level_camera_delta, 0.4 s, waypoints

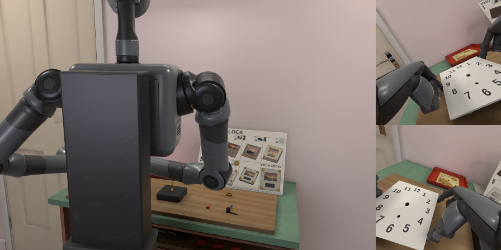R -221 522 1275, -32 94 10, 39 4 92, 54, tips 16 -2 124, 28 94 125, 6 44 75, -13 40 67. L -384 523 1323, 32 91 27, -19 34 -92, 0, tips 23 -44 81, 23 -47 124, 6 -44 75, -13 -40 66. Base. Camera 1406, 0 21 98, 100 -1 0

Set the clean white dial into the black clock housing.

R500496499500500501501t506500500i500500500m500500500r500500500 L507496497500500499500t500500500i500500500m500500500r500500500 B500500500
